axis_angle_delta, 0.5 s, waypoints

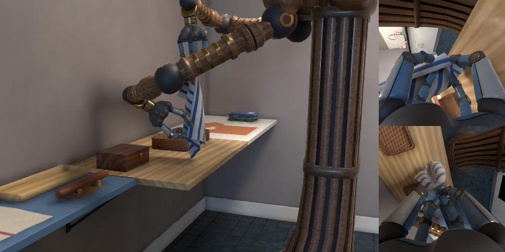R 505 -21 449, -12 0 -99, -50 87 6, 0, tips 0 -11 178, 10 -1 179, -2 2 173, -14 1 180. L 520 52 164, -73 -42 -54, -2 80 -59, 57, tips 0 39 179, 39 0 179, 0 -38 179, -38 0 179. Base. Camera -209 1913 494, 35 -92 -16, -93 -36 1

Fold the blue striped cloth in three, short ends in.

right position: 0.0 -0.1 0.0; rotation: -0.90 -0.44 0.07 0.1; thumb: 0.0 2.8 -2.1; index: -4.2 0.1 -3.5; middle: 0.2 -2.9 -2.4; ring: 4.2 -0.1 -3.4
left rotation: -0.08 0.20 0.98 0.3; gripper: 5.7; thumb: 0.0 0.0 0.0; index: 0.0 0.0 0.0; middle: 0.0 0.0 0.0; ring: 0.0 0.0 0.0
base: 0.0 0.0 0.0
